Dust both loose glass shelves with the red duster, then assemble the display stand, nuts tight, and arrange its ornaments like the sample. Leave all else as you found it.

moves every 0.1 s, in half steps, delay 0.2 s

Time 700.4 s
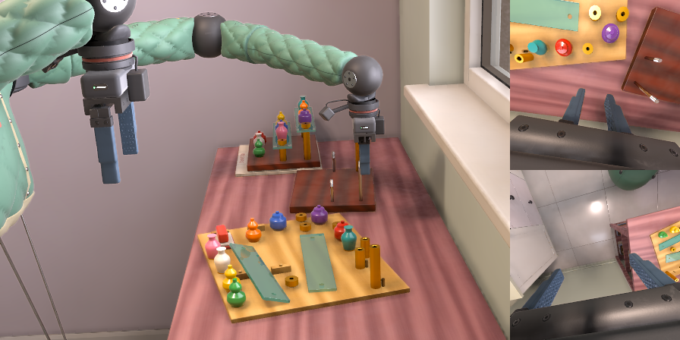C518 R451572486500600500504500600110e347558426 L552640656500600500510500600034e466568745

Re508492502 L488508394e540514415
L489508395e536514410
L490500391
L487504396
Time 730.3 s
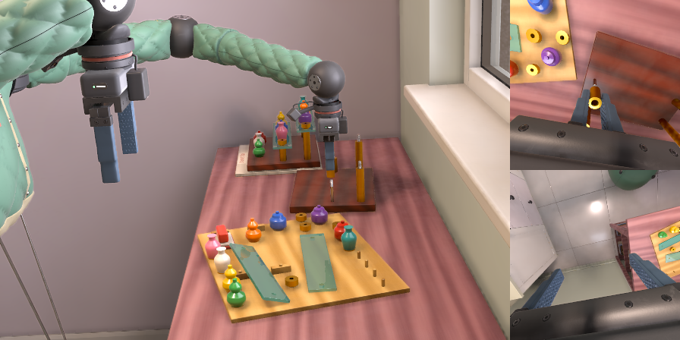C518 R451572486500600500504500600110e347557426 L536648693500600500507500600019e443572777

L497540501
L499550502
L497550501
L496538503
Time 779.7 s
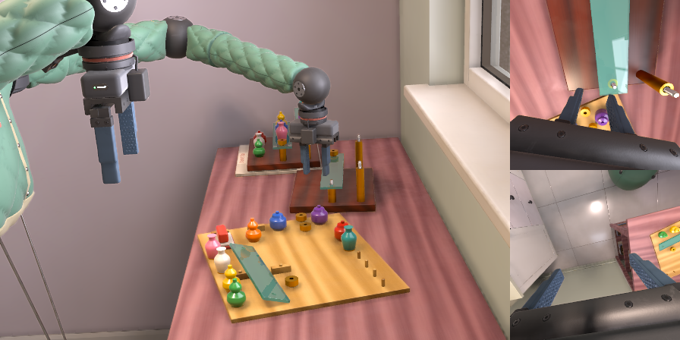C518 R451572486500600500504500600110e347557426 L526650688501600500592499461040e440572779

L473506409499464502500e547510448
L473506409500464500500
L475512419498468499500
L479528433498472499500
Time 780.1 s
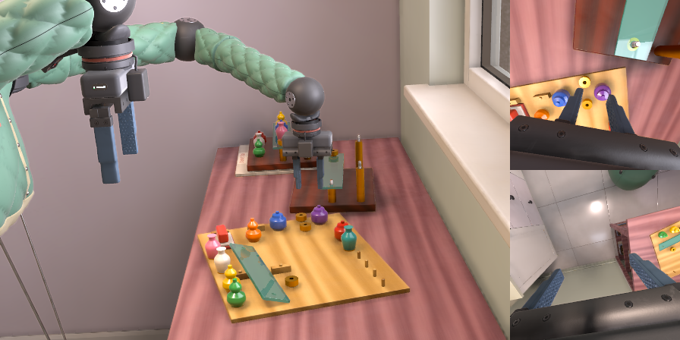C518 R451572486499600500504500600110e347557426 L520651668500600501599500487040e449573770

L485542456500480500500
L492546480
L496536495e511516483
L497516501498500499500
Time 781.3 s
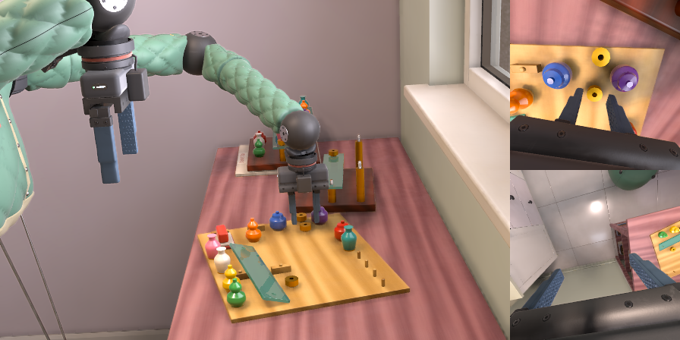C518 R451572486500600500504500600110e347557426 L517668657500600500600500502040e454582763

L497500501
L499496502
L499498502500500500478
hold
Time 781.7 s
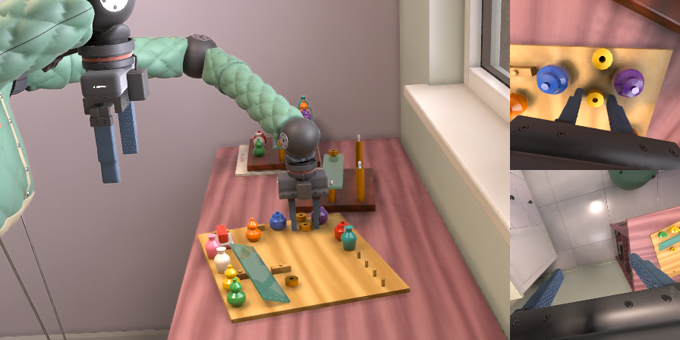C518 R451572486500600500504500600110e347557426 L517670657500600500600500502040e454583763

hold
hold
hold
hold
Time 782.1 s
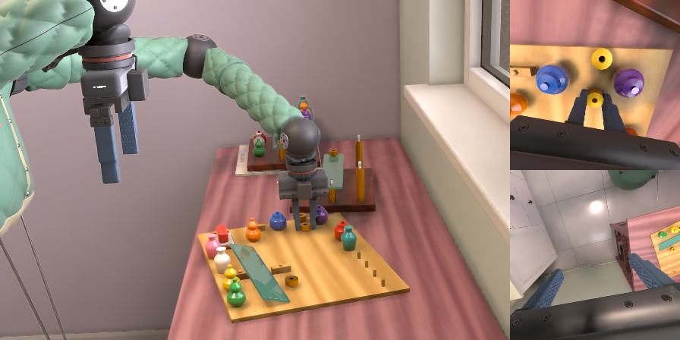C518 R451572486500600500504500600110e347557426 L517670657500600500600500502024e454583763

L499486502
L499466502
L497450501
L497442501e506474497
L497454501
hold
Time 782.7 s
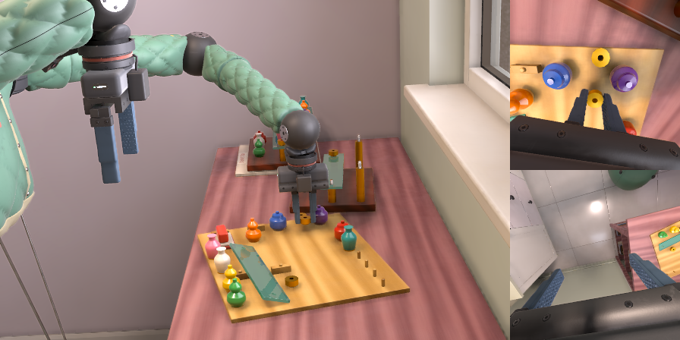C518 R451572486500600500504500600110e347558426 L517663657501600500600499502024e453579764

hold
hold
hold
L498484504500486500500
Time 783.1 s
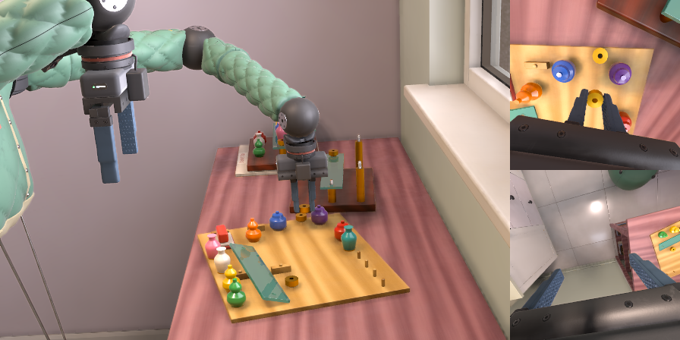C518 R451572486500600500504500600110e347558426 L517659657500600500600500502024e454577764

L499470506500472500500
L504468513500464500500
L508474520500464500500
L513480527498462499500
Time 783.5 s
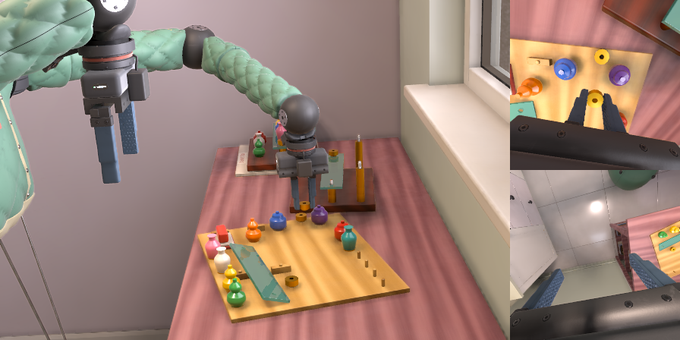C518 R451572486500600500504500600110e347558426 L517655658500600500599500515024e453576765

L515486532498462499500e494496508
L517488536500462500500
L517488536500462500500
L515490535500462500500
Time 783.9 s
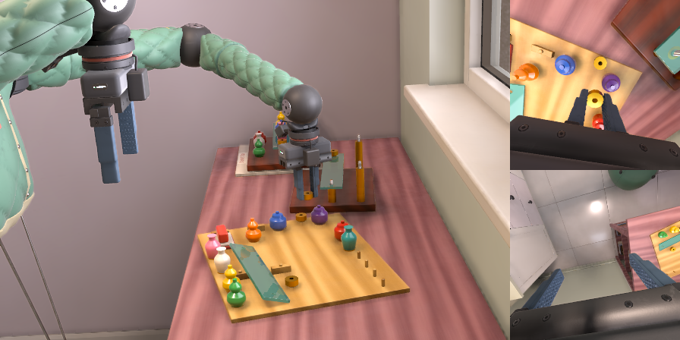C518 R451571486500600500504500600110e347557426 L520652663500600500591500542024e450575768

L515488535500462500500
L515486535500462500500
L515488535500460500500e495498506
L515488535500462500500e499494502
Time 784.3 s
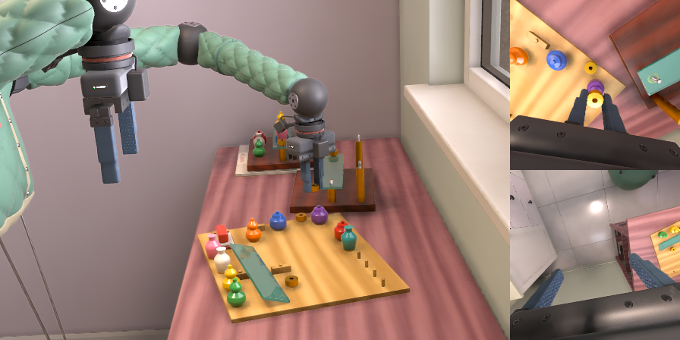C518 R451572486500600500504500600110e347557426 L524650671500600500575500566024e448575771

L517488536500462500500
L516488538500462500500
L515488535500462500500
L515490535500462500500
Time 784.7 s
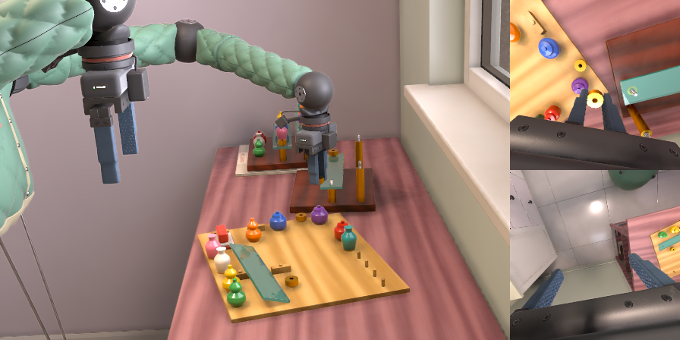C518 R451572486500600500504500600110e347558426 L528648678500600500554500584024e446574773

L515488535501462498500
L515486535501462498500
L515488535498462499500e500498500
L516490533498464499500e500498500
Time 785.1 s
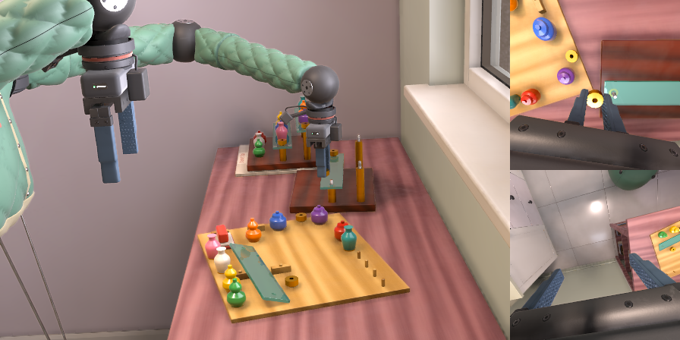C518 R451572486500600500504500600110e347558426 L532646685500600500527500596024e444574776

L515494532500464500500e505498496
L509514523500476500500
L504528513500488500500
L499524506
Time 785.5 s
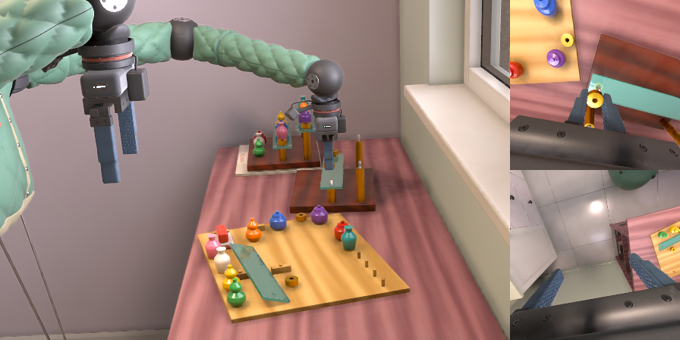C518 R451572486500600500504500600110e347558426 L536646692500600500500500600024e442573777

L499506502
hold
hold
L497506501
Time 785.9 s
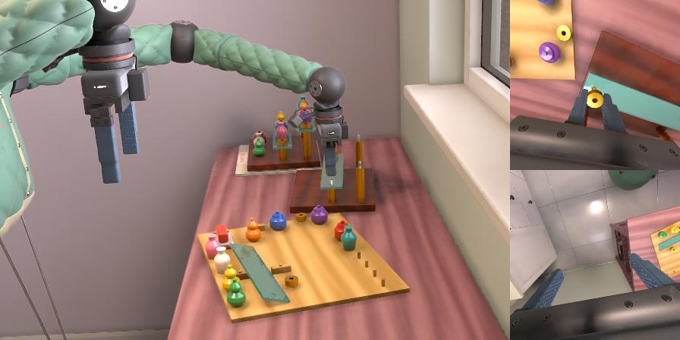C518 R451572486500600500504500600110e347558426 L536650693500600500498500600024e443574777

L499514502
L499516502
L497514501
L497514501
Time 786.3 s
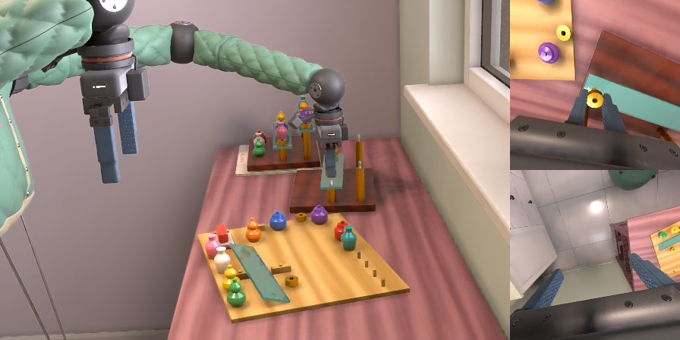C518 R451572486500600500504500600110e347557426 L536652693500600500498500600024e443576777

L496512503
L498506504
hold
hold
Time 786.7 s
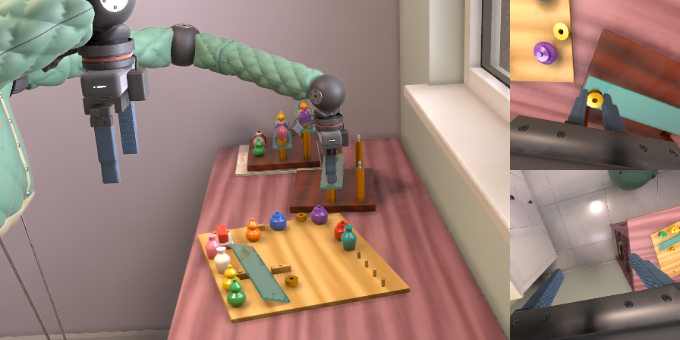C518 R451572486500600500504500600110e347558426 L536655693500600500498500600024e443577776

hold
L499500502500546500490e510500489
L499500502500592500500
L499500502500610500500e510500489
L499500502500614500500
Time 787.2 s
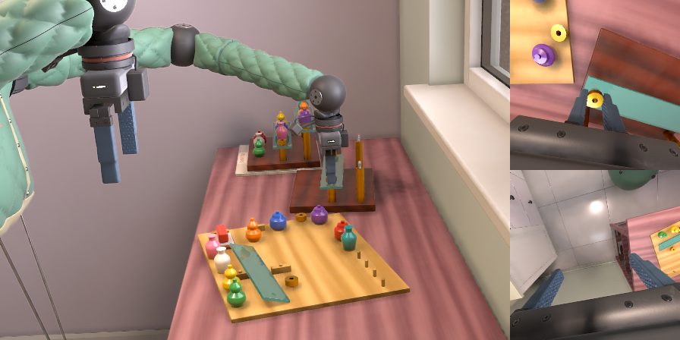C518 R451571486500600500504500600110e347557426 L536655693500600500520500598024e443576776

L499500502500616500500e510500489
L499500502500612500500
L499500502500614500500e510500489
L499500502500612500500
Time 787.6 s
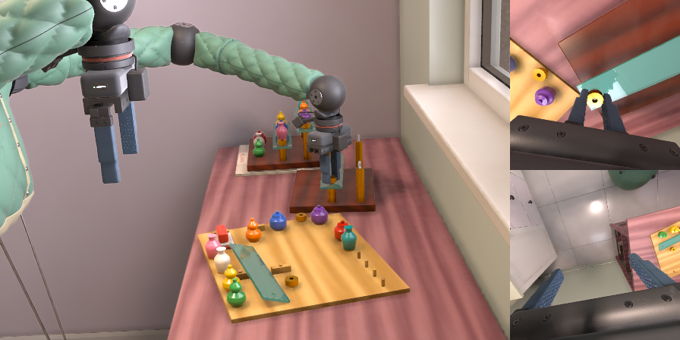C518 R451572486500600500504500600110e347557426 L536655693500600500586500551024e443576776

L499500502500612500500e510500489
L499500502500614500500
L499500502500612500500e510500489
L499500502500612500500
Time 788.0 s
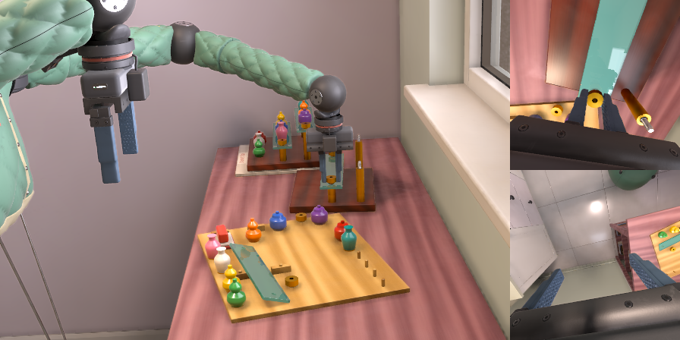C518 R451572486500600500504500600110e347557426 L536655693500600500596500471024e443575776

L499500502500610500500e510502489
L499500502500612500500
L499500502500612500500e510500489
L499500502500612500500
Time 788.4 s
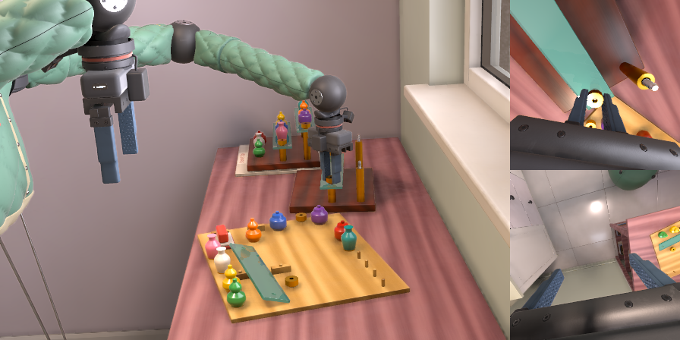C518 R451572486500600500504500600110e347557426 L536655693500600500543500410024e443574776

L499500502500610500500e510500489
L499500502500606500500
L499500502500566500500
L499500502500524500500
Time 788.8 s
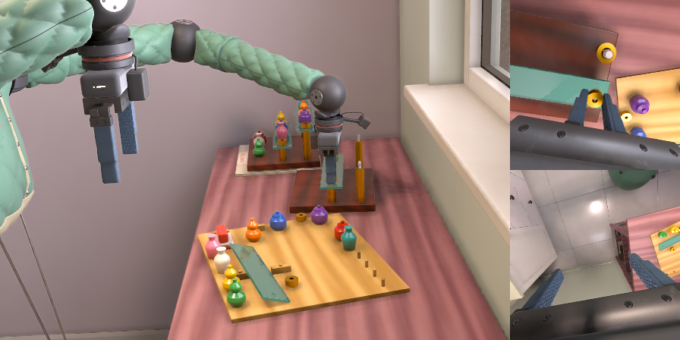C518 R451572486500600500504500600110e347557426 L536655693500600500463500407024e444574776

hold
hold
L499500502500500500513
hold
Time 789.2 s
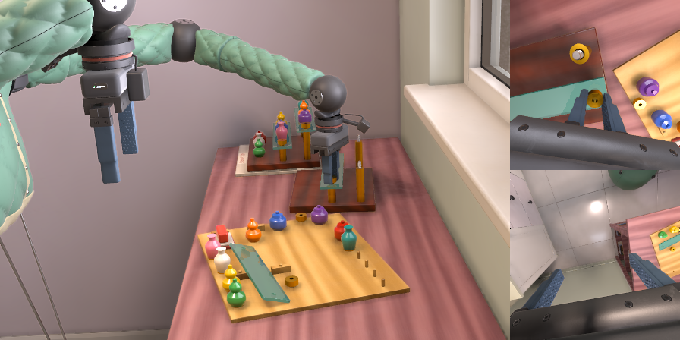C518 R451572486500600500504500600110e347557426 L536655693500600500445500416024e444574776

hold
hold
L497496501500490500500
L497494501498454499500e509496491
L496496503499414497500
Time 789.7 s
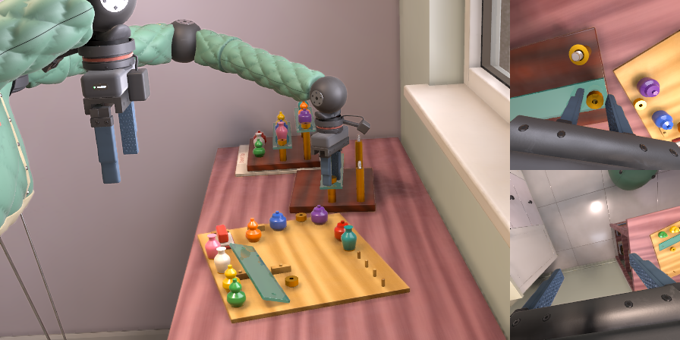C518 R451572486499600500504500600110e347557426 L536656693500600500446500416037e444574776

L498496504500392500500
L497500501500388500500e511512488
L499498502500390500500
L499496502500390500500e510502489
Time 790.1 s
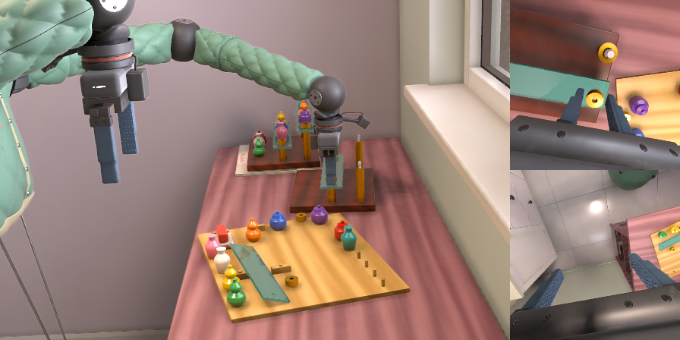C518 R451571486500600500504500600110e347557426 L536655693500600500506500400037e443574776

L499498502500388500500
L497496501500392500500
L496498503498388499500e505506494
L498498504498390499500
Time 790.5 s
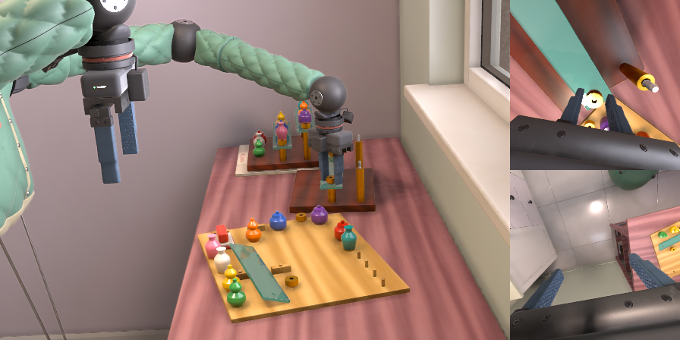C518 R451572486500600500504500600110e347558426 L536655692500600500583500444037e443575776

L499498502500388500500
L497498501500388500500e511512488
L497498501500390500500
L499496502498388499500e510506489
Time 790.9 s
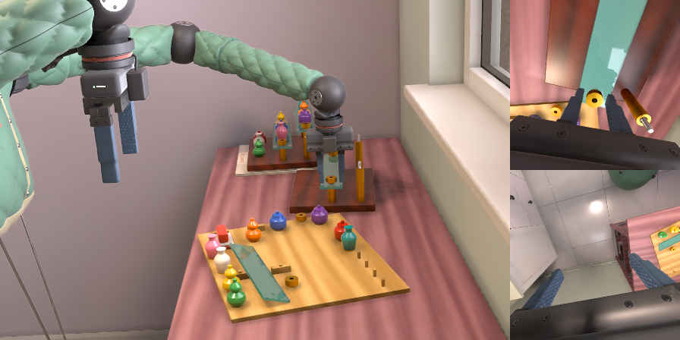C518 R451571486500600500504500600110e347557426 L536655693500600500599500512037e443576776

L499498502498388499500
L497496501500390500500e506508492
L497498501499390502500
L497498501500388500500e506506492
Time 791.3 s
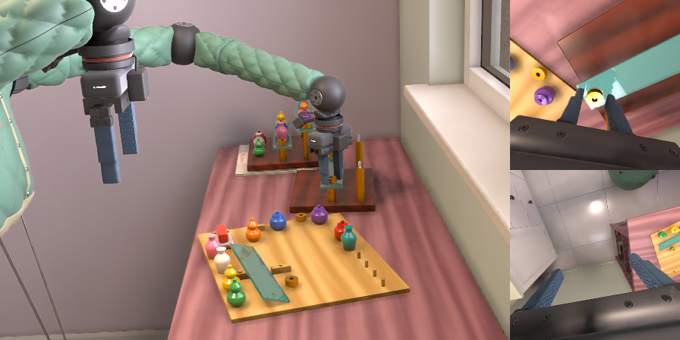C518 R451571486500600500504500600110e347557426 L536655693500600500551500586037e443576776

L498498504500390500500
L499496502498392499500e505502494
L497498501498390499500
L497496501500390500500
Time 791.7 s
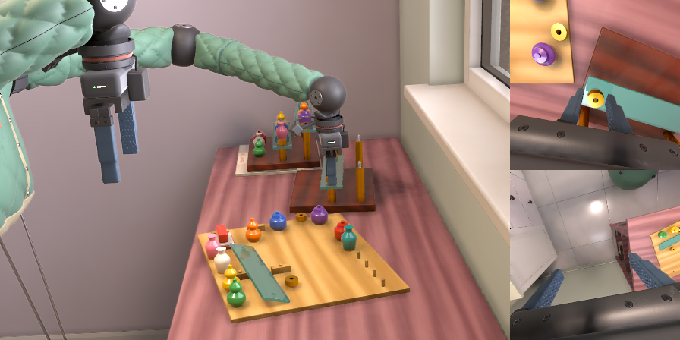C518 R451572486500600500504500600110e347557426 L536655693500600500481500598037e443577776

L498498504500388500500e506510492
L499498502498392499500
L497498501498388499500e506510492
L497498501500390500500
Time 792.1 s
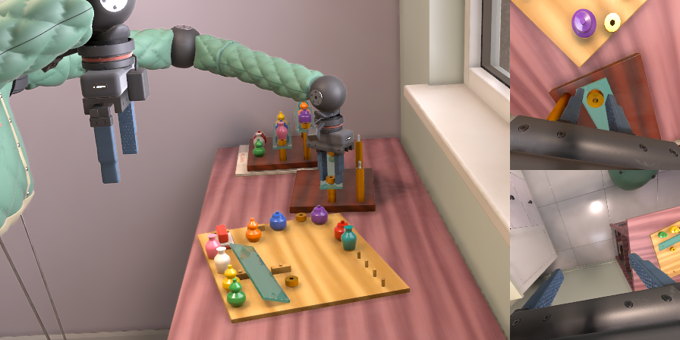C518 R451572486500600500504500600110e347557426 L536655693500600500415500553037e443578776

L499496502500388500500e506506492
L499498502500398500500
L499496502498434499500
L497498501498478499500
